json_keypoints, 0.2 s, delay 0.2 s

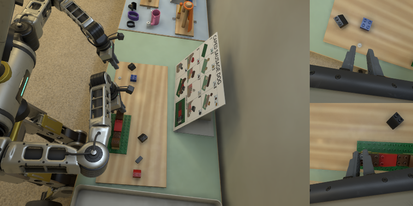R 413 82 100, 37 7 -93, 18 -98 0, 8. L 370 329 113, 39 1 -92, 5 -100 0, 26. Base. Camera 445 -465 947, 10 56 -82, 99 -3 11
{"right": {"points": [369.5, 74.6, 211.8, 410.9, 96.4, 100.4, 416.0, 68.6, 100.4]}, "left": {"points": [322.8, 326.9, 223.6, 371.1, 305.8, 113.4, 368.9, 351.4, 113.2]}, "base": [0.0, 0.0, 0.000]}

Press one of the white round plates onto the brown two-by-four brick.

{"right": {"points": [369.5, 74.7, 211.3, 409.6, 102.2, 99.8, 417.0, 62.6, 99.9]}, "left": {"points": [322.9, 326.9, 223.9, 371.2, 305.8, 113.7, 369.1, 351.4, 113.5]}}
